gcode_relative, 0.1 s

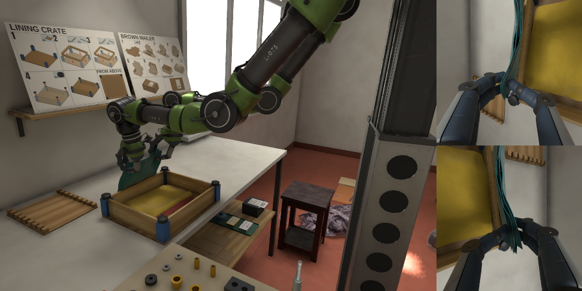R 673 -25 164, 56 10 -82, 83 -16 54, 0, tips 0 -6 144, 12 11 146, -12 11 145. L 699 118 163, 48 -30 -83, -83 16 -54, 0, tips 0 5 144, 12 -12 146, -12 -12 146. Base. Camera 80 863 553, 33 -89 -31, -93 -36 2

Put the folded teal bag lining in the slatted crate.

T1 G91 G1 X-10.4 Y1.7 Z-13.2 A0.3 B1.8 C0.0 S0.0
T2 G91 G1 X-10.7 Y2.3 Z-12.3 A0.5 B2.5 C0.0 S0.0
